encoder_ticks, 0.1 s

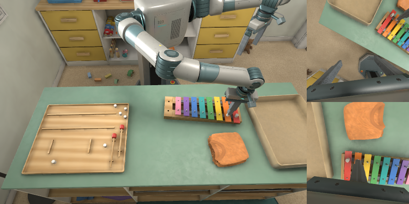R joints 99 -2 -102 63 -77 83 96, 674 96 867, 0 0 -100, -53 -85 1, 0. L joints 110 65 -81 127 -67 106 -100, 431 334 1026, 1 0 -100, 24 -97 0, 128. Torso joints 589. Base. Camera 960 -454 1658, -53 22 -82, 40 92 -1
3169,2023,891,2766,1172,2996,3140,0,3296,2782,1132,3490,1289,3254,911,128,589,0,0,2048

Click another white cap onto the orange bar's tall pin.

3164,2023,889,2767,1169,2992,3140,0,3296,2782,1132,3490,1289,3254,911,128,589,0,0,2048
